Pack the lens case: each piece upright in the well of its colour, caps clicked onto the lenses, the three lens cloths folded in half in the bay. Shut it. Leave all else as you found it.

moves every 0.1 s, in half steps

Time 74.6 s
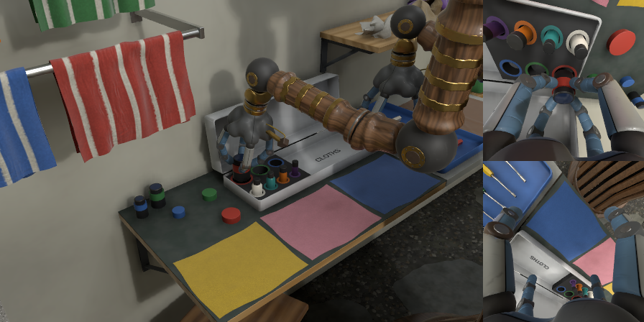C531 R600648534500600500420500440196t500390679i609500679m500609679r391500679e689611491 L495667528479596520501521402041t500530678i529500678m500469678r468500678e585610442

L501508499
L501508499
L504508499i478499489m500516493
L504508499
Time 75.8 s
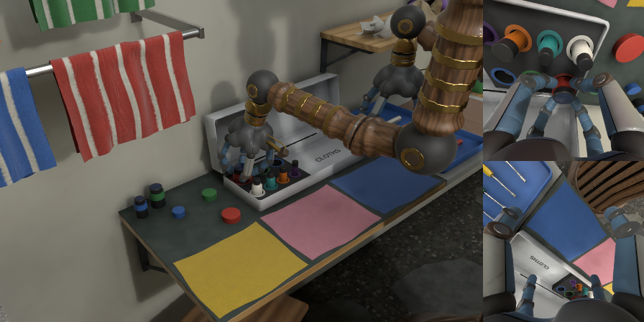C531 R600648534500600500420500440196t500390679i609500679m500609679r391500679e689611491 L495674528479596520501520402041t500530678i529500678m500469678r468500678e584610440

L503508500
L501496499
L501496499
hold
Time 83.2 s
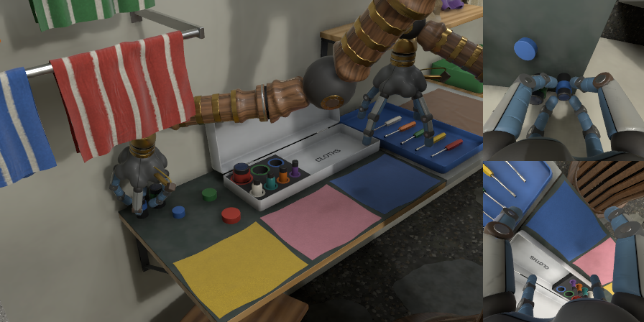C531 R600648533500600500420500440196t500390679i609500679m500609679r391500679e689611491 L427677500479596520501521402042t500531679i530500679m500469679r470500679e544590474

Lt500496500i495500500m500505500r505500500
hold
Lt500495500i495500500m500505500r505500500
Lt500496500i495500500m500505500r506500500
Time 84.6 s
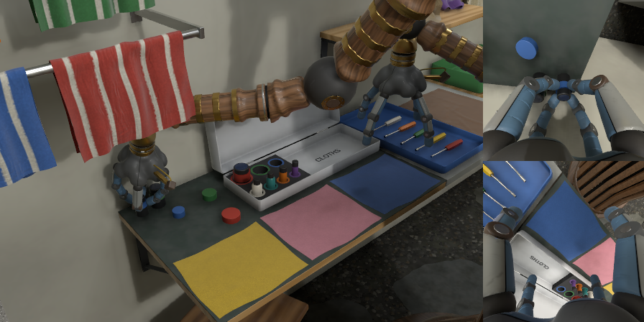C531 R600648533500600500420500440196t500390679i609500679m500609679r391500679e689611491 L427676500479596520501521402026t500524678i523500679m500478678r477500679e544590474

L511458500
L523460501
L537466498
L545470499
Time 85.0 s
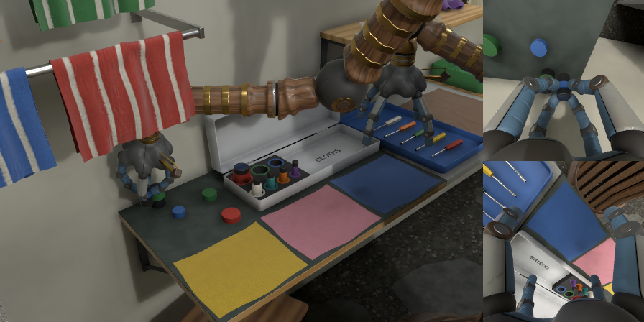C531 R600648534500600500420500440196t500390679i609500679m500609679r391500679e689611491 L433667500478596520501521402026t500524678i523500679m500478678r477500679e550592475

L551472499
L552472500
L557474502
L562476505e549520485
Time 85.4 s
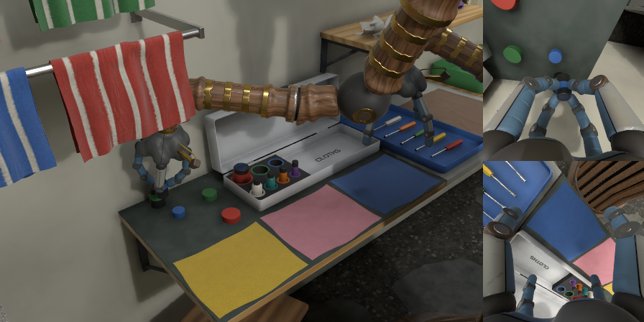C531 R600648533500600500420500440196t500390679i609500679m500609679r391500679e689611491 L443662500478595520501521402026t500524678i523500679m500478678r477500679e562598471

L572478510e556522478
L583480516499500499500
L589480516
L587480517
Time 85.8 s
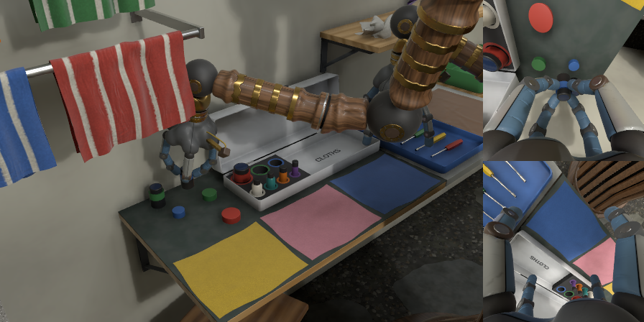C531 R600648534500600500420500440196t500390679i609500679m500609679r391500679e689611491 L459657503478595519501520402026t500524678i523500679m500478678r477500679e575604462

L580486521501508499500i482501490r518502490
L573490525501518499500e524516453
L563496529500528497500
L557498535500534497500
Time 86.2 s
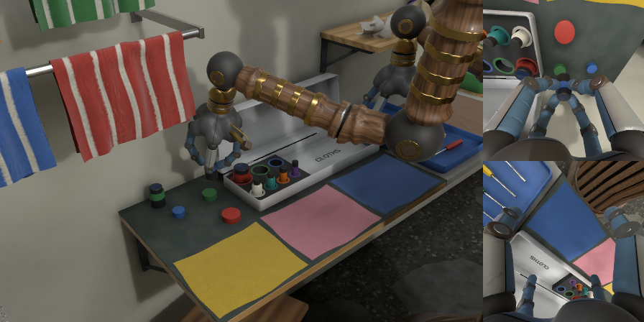C531 R600648533500600500420500440196t500390679i609500679m500609679r391500679e688611491 L475655509480595522489520403026t500524678i523500679m500478678r477500679e582608449

L555498536500536497500
L555498536500534500500
L558498542500524500500
L565498549501514499500
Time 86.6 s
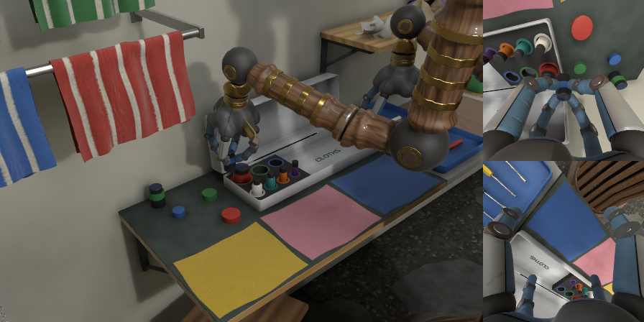C531 R600648534500600500420500440196t500390679i609500679m500609679r391500679e688611491 L487655518486596526467520408026t500524678i523500679m500478678r477500679e582610443

L567500555
L569500556
L569500556
L567500558e516498515
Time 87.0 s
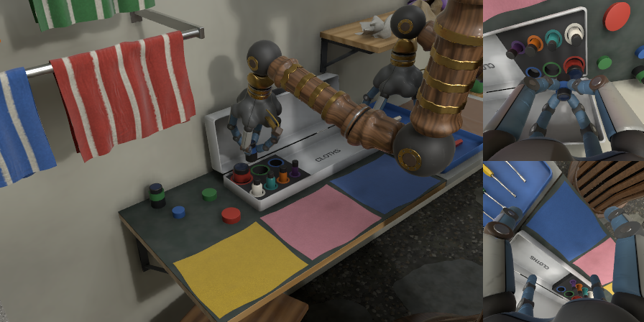C531 R600648534500600500420500440196t500390679i609500679m500609679r391500679e688611491 L502655530487596526465520409026t500524678i523500679m500478678r477500679e583610439

L565502555
L562508552
L554514546
L548518540
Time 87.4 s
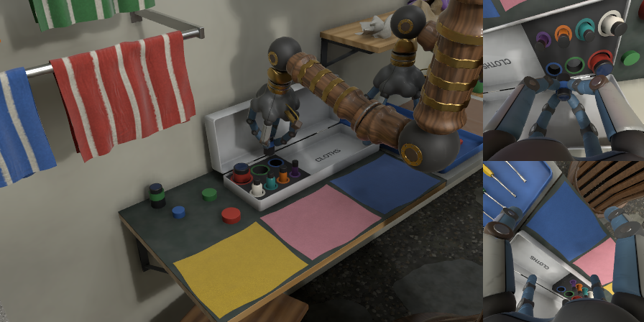C531 R600648534500600500420500440196t500390679i609500679m500609679r391500679e688611491 L516658543487596526465520409026t500524678i523500679m500478678r477500679e586610442

L534522528
L521526516
L512528508m501515492r518503490
L507528502
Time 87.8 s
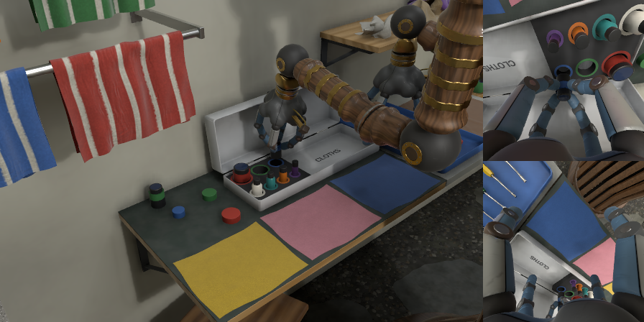C531 R600648534500600500420500440196t500390679i609500679m500609679r391500679e689611491 L520664547487596526465520409026t500524678i523500679m500478678r477500679e587610443

L503516500
hold
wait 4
L500500497
hold
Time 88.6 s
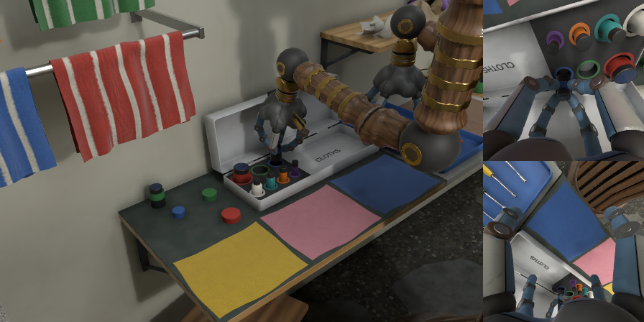C531 R600648534500600500420500440196t500390679i609500679m500609679r391500679e689611491 L520666547487596527465521409026t500524678i523500679m500478678r477500679e587610442

hold
hold
L501500499
L502504496
L502508496i482502490m501514493r518503490
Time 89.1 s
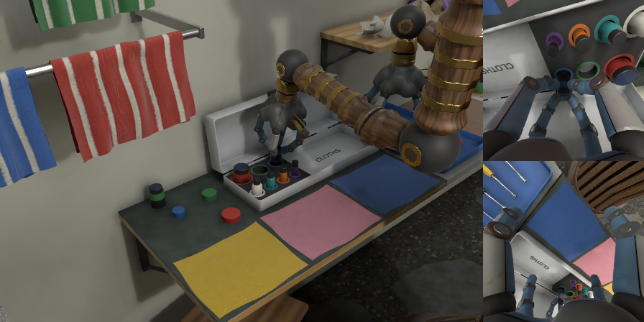C531 R600648534500600500420500440196t500390679i609500679m500609679r391500679e689611491 L520667547487596527465521409026t500524678i523500679m500478678r477500679e587610441

L501510499
L501510499
L501510499
L501510499
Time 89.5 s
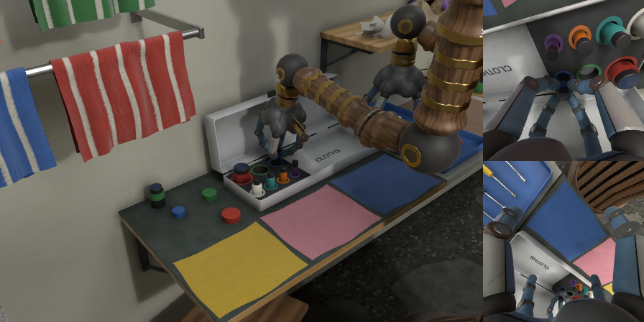C531 R600648534500600500420500440196t500390679i609500679m500609679r391500679e689611491 L520670547487596526465521409026t500524678i523500679m500478678r477500679e586610441

L501508499
L501508499
L501510499
L501510499
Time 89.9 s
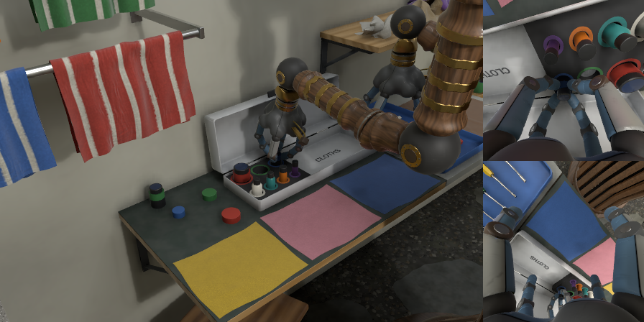C531 R600648534500600500420500440196t500390679i609500679m500609679r391500679e689611491 L520672547487596527465521409026t500524678i523500679m500478678r477500679e586610441

L503510497
L501508499
L501508499
L501508499
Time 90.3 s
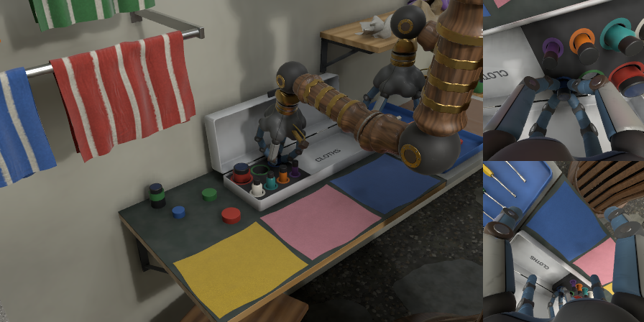C531 R600648534500600500420500440196t500390679i609500679m500609679r391500679e689611491 L520674547487596527465521409026t500524678i523500679m500478678r477500679e586610440

L501510499
L501510499
L501508499
L501498499
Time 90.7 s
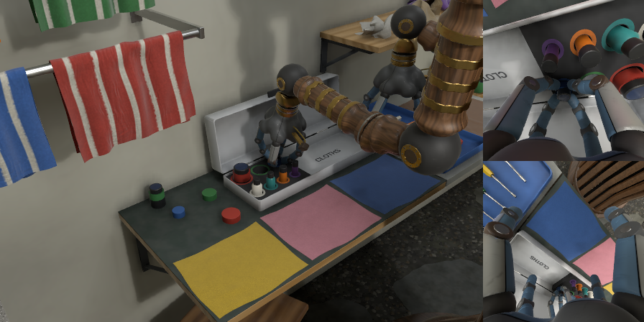C531 R600648533500600500420500440196t500390679i609500679m500609679r391500679e689611491 L520676547487595527465521409026t500524678i523500679m500478678r477500679e586610440

hold
hold
hold
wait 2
Lt500493497i489501495m501507497r510502495
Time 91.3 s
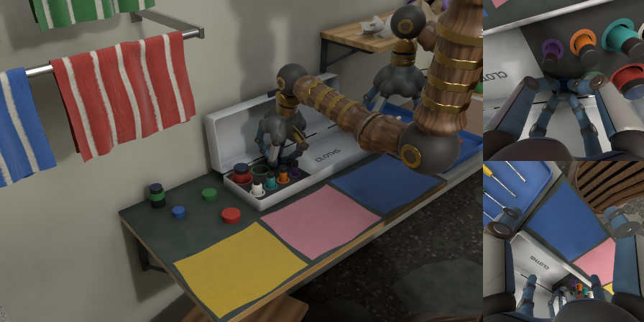C531 R600648534500600500420500440196t500390679i609500679m500609679r391500679e689611491 L520676547487596527465521409027t500525679i524500679m500478678r477500679e586610440

Lt500499500i499500500m500501500r501500500
Lt500501500i501500500m500499500r499500500
Lt500502500i501500500m500499500r499500500
Lt500502499i502500499m500498499r498500499
Lt500502499i502500499m500497499r498500499
Lt500504500i506500500m500493500r493500500
Li505500500
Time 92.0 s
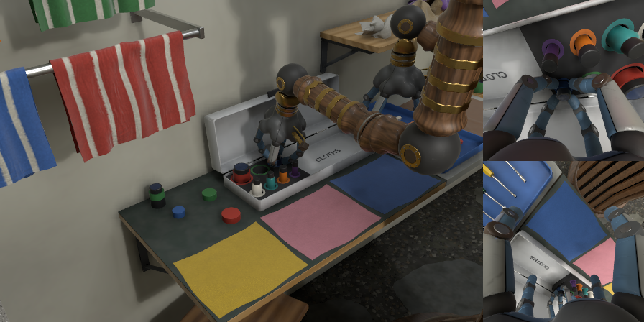C531 R600648534500600500420500440196t500390679i609500679m500609679r391500679e688611491 L520676547487596527465521409035t500528678i527500678m500474678r473500678e586610440

Lr496500500
Lt500502501i501500500r499500500
hold
Lt500502501
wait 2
L500482497t500507501i505500500m500496500r495500500
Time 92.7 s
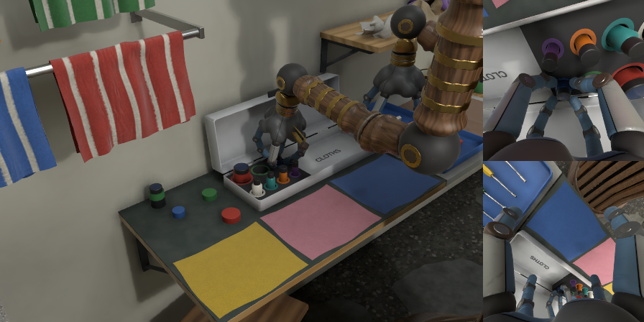C531 R600648534500600500420500440196t500390679i609500679m500609679r391500679e689611491 L520675547487596527465521409041t500530678i531500679m500469678r469500679e586610440

L500462497t500508501
L497454494t500504500
L491454487
L474456469t500498499
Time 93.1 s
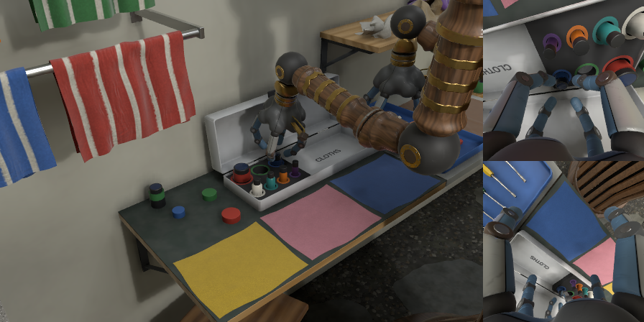C531 R600648534500600500420500440196t500390679i609500679m500609679r391500679e688611491 L520668546487595527465521409051t500537679i535500679m500466678r465500679e586610440

L458460452
L445474444500496500500t500499500
L437488444503490500500
L434496447504488502500
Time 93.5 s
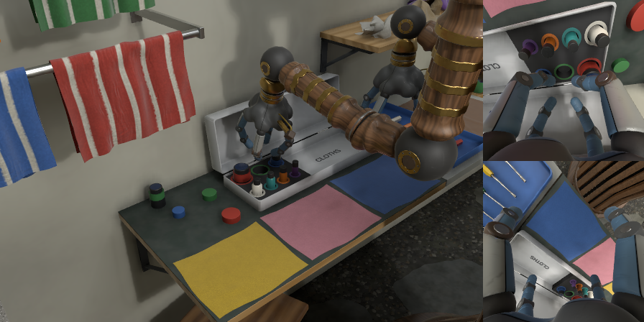C531 R600648534500600500420500440196t500390679i609500679m500609679r391500679e689611491 L508661534486595527468522408050t500535679i536500679m500465678r464500679e583611436

L434498447504488504500
L434498447504488504500
L433498445506486503500
L432498448506486503500
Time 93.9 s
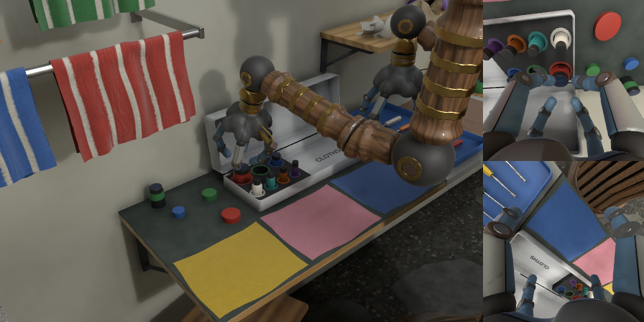C531 R600648534500600500420500440196t500390679i609500679m500609679r391500679e689611491 L494661524482594529475524406050t500535679i536500679m500465678r464500679e580611432

L434500450506488503500
L429502459503492503500e508496550
L423504470500494503500
L423506482
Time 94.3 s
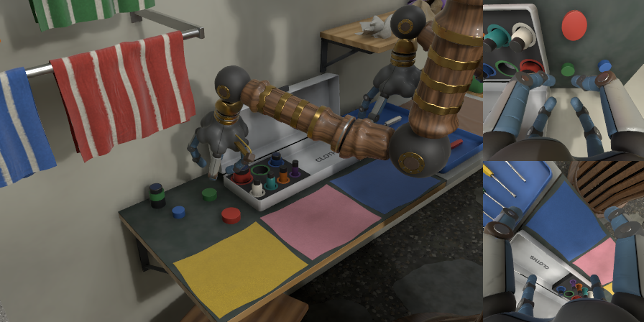C531 R600648533500600500420500440196t500390679i609500679m500609679r391500679e688611491 L478661514479593530482527405050t500535679i536500679m500465678r464500679e581610442

L419506483
L417506484
L417506484
L416504483
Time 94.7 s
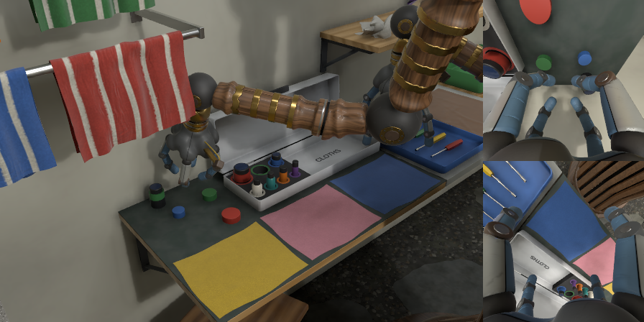C531 R600648534500600500420500440196t500390679i609500679m500609679r391500679e689611491 L457664510479593530483526405050t500535679i536500679m500465678r464500679e573604462

L420504484e437464559
L437508494
L452512504
L463514507
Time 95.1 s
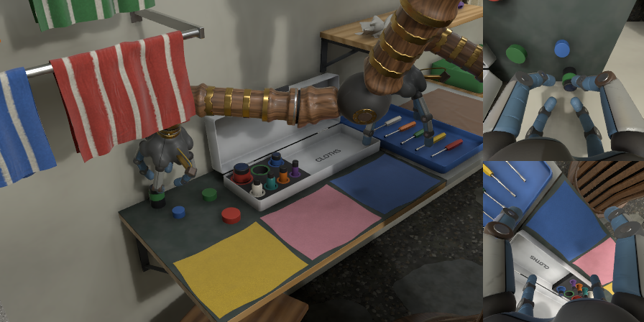C531 R600648534500600500420500440196t500390679i609500679m500609679r391500679e689611491 L443666508479593530483526405050t500535679i536500679m500465678r464500679e560597472

L467512506
L480506505
hold
hold
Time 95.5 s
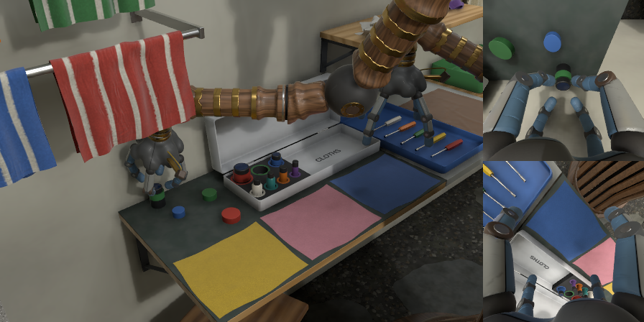C531 R600648533500600500420500440196t500390679i609500679m500609679r391500679e689611491 L437668509478593530483526405050t500535679i536500679m500465678r464500679e555595474

hold
hold
hold
L506500500
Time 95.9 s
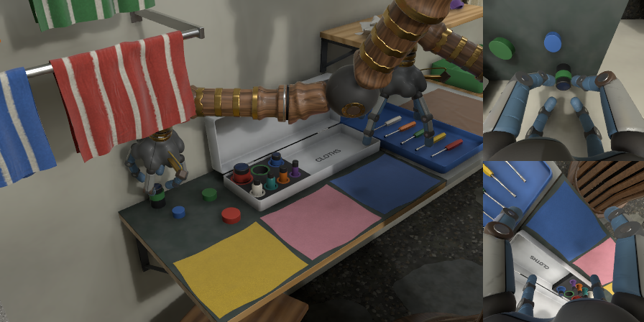C531 R600648533500600500420500440196t500390679i609500679m500609679r391500679e689611491 L437668510478593529483526405050t500535679i536500679m500465678r464500679e556595473

hold
L504498502
L503496500
hold
hold
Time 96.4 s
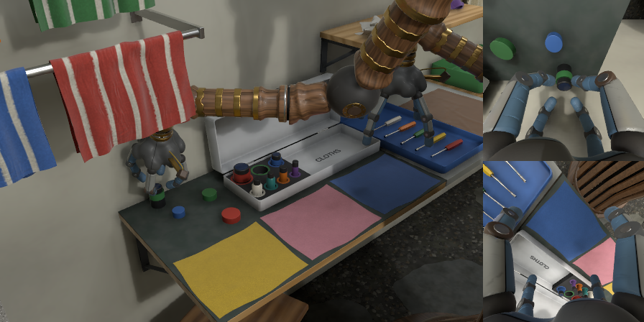C531 R600648534500600500420500440196t500390679i609500679m500609679r391500679e689611491 L437668510478593529483526405050t500535679i536500679m500465678r464500679e556595473

L501502501
L500506503
L497508503503500500500
L497508503
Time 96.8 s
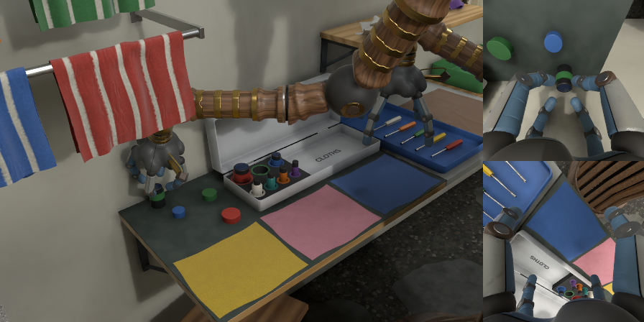C531 R600648534500600500420500440196t500390679i609500679m500609679r391500679e689611491 L437670510478593530483527405050t500535679i536500679m500465678r464500679e555595473

L499506501
L500508503
L501510501
L501510501
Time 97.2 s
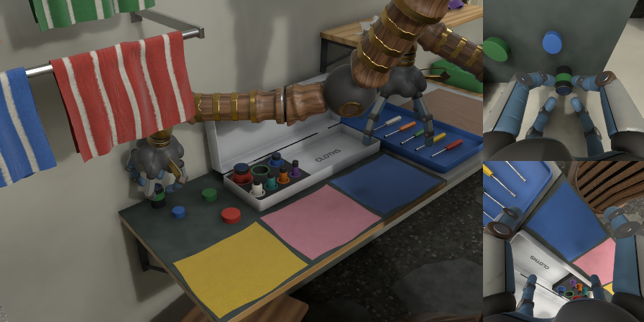C531 R600648533500600500420500440196t500390679i609500679m500609679r391500679e689611491 L436673511478593530483527405050t500535679i536500679m500465678r464500679e554594473

L503512500
L503512500
L501512499
L501512499
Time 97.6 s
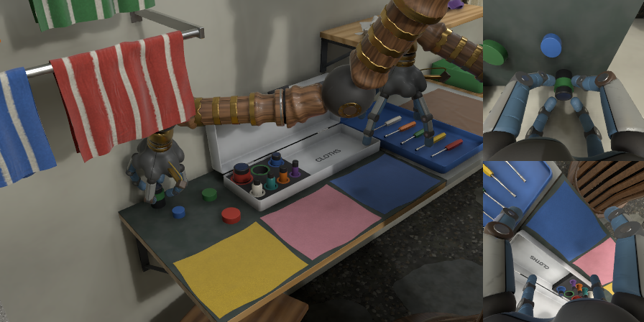C531 R600648533500600500420500440196t500390679i609500679m500609679r391500679e689611491 L436676511478593530483527405050t500535679i536500679m500465678r464500679e554594473

hold
hold
hold
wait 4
Lt500495500i496500500m500504500r504500500
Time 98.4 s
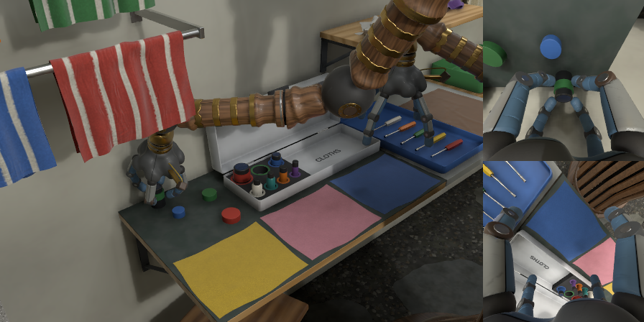C531 R600648533500600500420500440196t500390679i609500679m500609679r391500679e689611491 L436677511478593530483527405050t500535679i536500679m500465678r464500679e554594473

L503498500499500501500
Lt500495500i495500500m500504500r504500500
Lt500495500i495500500m500504500r505500500
Lt500500499i495500500m500504500r505500500
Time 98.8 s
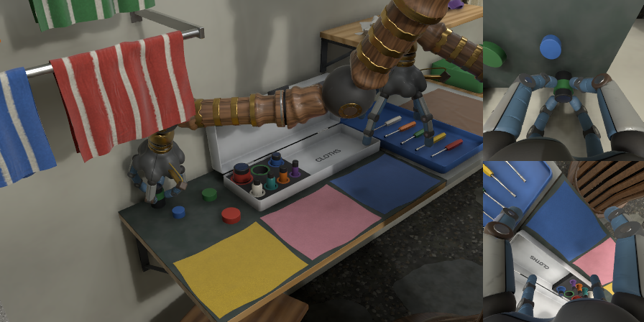C531 R600648533500600500420500440196t500390679i609500679m500609679r391500679e689611491 L436677511477593530483526405040t500530679i531500679m500470679r469500679e554595473

Li495500500m500504500r505500500
Lt500501500i500499500m500499500r505500500
Lt500493498i493499497m500506497r507500497
Lt500488495i485499492m500514493r514500492
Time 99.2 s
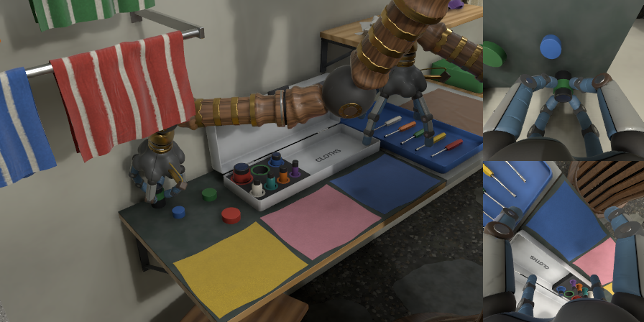C531 R600648533500600500420500440196t500390679i609500679m500609679r391500679e689611491 L436677511477593530483526405037t500528678i529500679m500472678r473500679e554594473

hold
Lt500491496i485500493
Lm500513494
L503494500
L506480497e501496510
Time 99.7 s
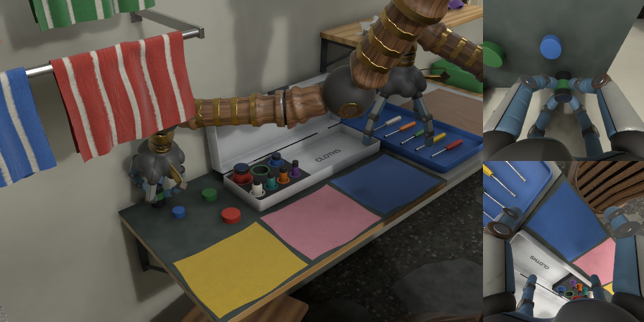C531 R600648534500600500420500440196t500390679i609500679m500609679r391500679e689611491 L436677511477593530483526405035t500527678i528500679m500473678r473500678e554595473

L509464495
L519458494t500490496i484501493m501514494r513500494
L533458491t500489495i483501492m501515493r514500493
L546460490t500488494i481500490m501517491r516500492
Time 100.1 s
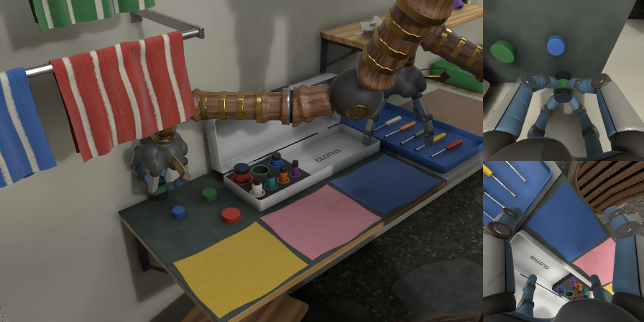C531 R600648534500600500420500440196t500390679i609500679m500609679r391500679e689611491 L440669509477593530483526405035t500527678i528500679m500473678r474500678e559597472

L554460491t500487493i479500489m500519490r517500491
L558462489
L563466491e546522470
L572472501t500487494
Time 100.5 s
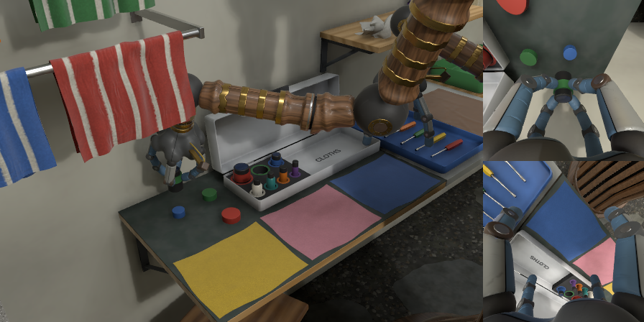C531 R600648533500600500420500440196t500390679i609500679m500609679r391500679e689611491 L452661507476593530483526405034t500527678i528500679m500473678r474500678e571602464

L585476511500500497500
L590480514
L589480516
L583484521501504499500
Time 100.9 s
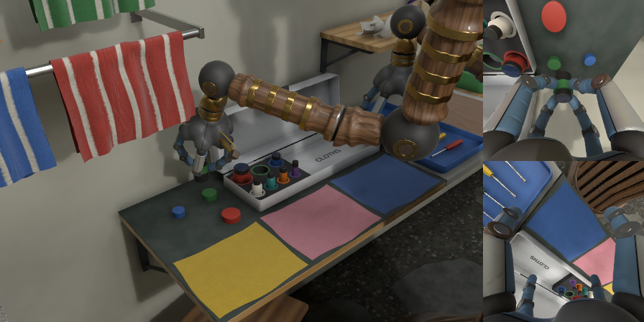C531 R600648534500600500420500440196t500390679i609500679m500609679r391500679e689611491 L471656511477593529483526405034t500527678i528500679m500473678r474500678e580609447

L578490528501506499500
L572494536500508497500
L566498545500510497500
L565500549501512499500
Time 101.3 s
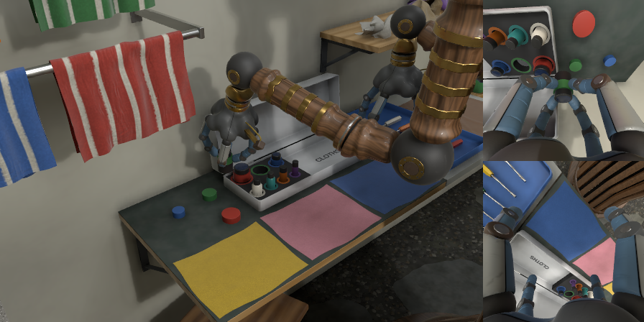C531 R600648533500600500420500440196t500390679i609500679m500609679r391500679e688611491 L486655519478593530478526406034t500527678i528500679m500473678r474500678e580611433

L566500548501512499500
L565498546501512499500
L562498546500512500500m502518490r516500492
L552502541500508500500
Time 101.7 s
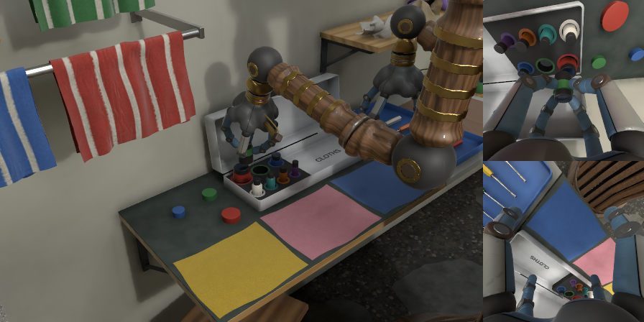C531 R600648534500600500420500440196t500390679i609500679m500609679r391500679e688611491 L500655529481593532470526408034t500527678i528500679m500473678r474500678e580611430

L543506537501504499500
L534510531
L529516525
L518522513
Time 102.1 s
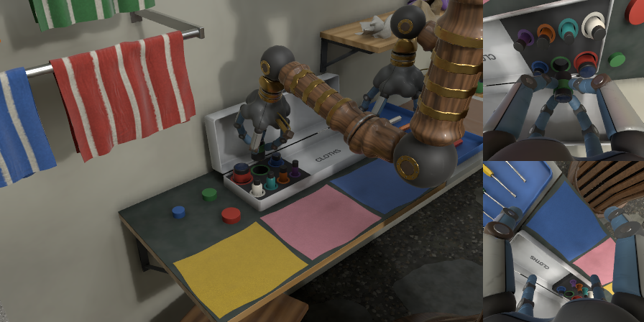C531 R600648534500600500420500440196t500390679i609500679m500609679r391500679e688611491 L507658537482593533469526409034t500527678i528500679m500473677r474500678e581611431

L508526503
L504530499
L503528500
L501518499
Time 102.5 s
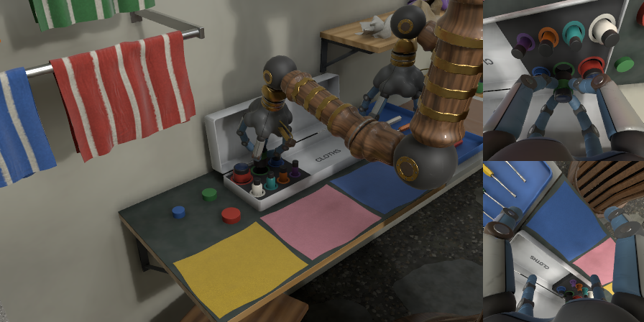C531 R600648534500600500420500440196t500390679i609500679m500609679r391500679e689611491 L508665538482593533469526409034t500527678i528500679m500473677r474500678e581611430

hold
hold
Lt500486493m501518491r515500493
hold
L503502497
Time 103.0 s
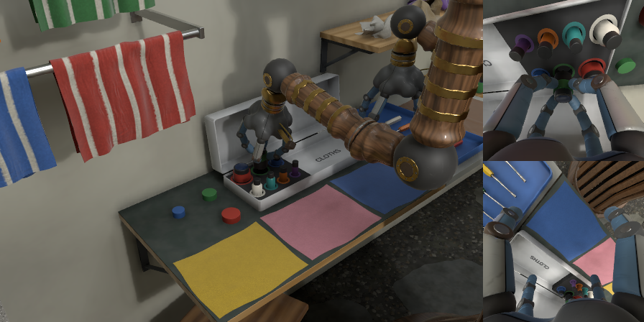C531 R600648534500600500420500440196t500390679i609500679m500609679r391500679e689611491 L508665538482593533469527409034t500527678i528500679m500473677r474500678e581611430

L503508497
L503510497
L500508497
L500508497
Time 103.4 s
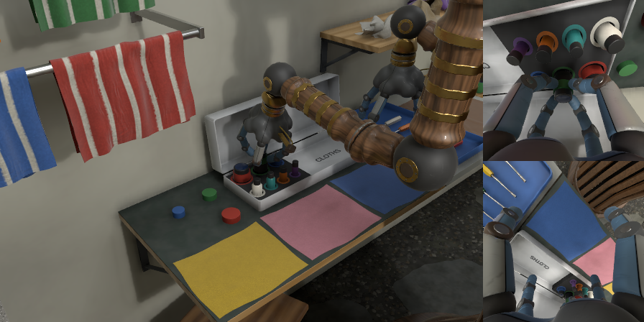C531 R600648534500600500420500440196t500390679i609500679m500609679r391500679e689611491 L508668537482593533469527409034t500527678i528500679m500473677r474500678e580611429

L501508499
L501508499
L501508499
L501510499
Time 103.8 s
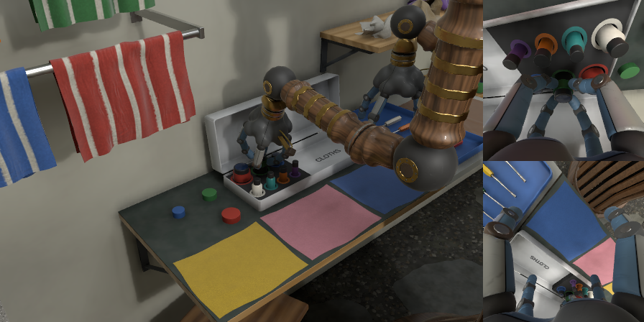C531 R600648534500600500420500440196t500390679i609500679m500609679r391500679e688611491 L508670537482593533469527409034t500527678i528500679m500473677r474500678e580611429

L501510499
L501508499
L503508497
L503508497
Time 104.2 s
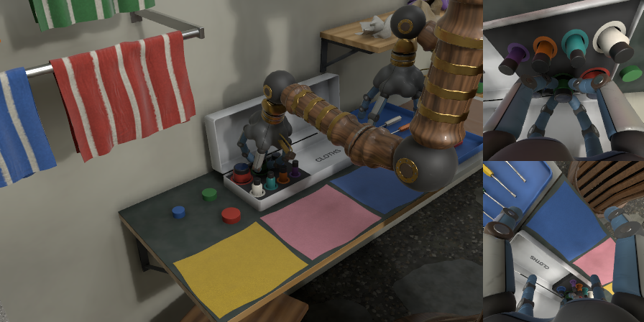C531 R600648534500600500420500440196t500390679i609500679m500609679r391500679e688611491 L508673537482593533469527409034t500527678i528500679m500473677r474500678e580611428

L503508500
hold
hold
Li480500490m502517492r514500494
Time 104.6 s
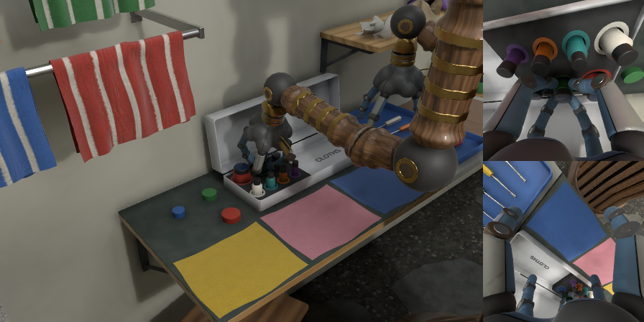C531 R600648534500600500420500440196t500390679i609500679m500609679r391500679e688611491 L508674538482593533469527409034t500527678i528500679m500473677r474500678e580611428

Lt500493497i490500496m501508497r507500498
Lt500501500i500501500m500501500r500500499
L501498499i501500500m500499500r499500500
Lt500502499i501500499m500499499r498500499
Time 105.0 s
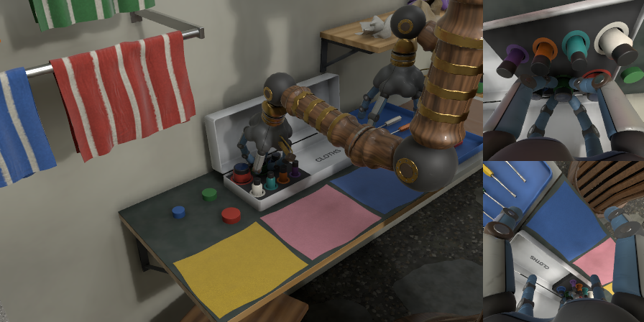C531 R600648534500600500420500440196t500390679i609500679m500609679r391500679e688611491 L508674537482593533469527409037t500529679i530500679m500472678r472500678e580611428

Lt500502499i502500499m500498499
Lt500503500i503500500m500497500r497500500
Li503500500m500497500r497500500
Lt500502500i503500500r497500500
Lt500502500i502500500m500498500r497500500
Lm500498501r497500501
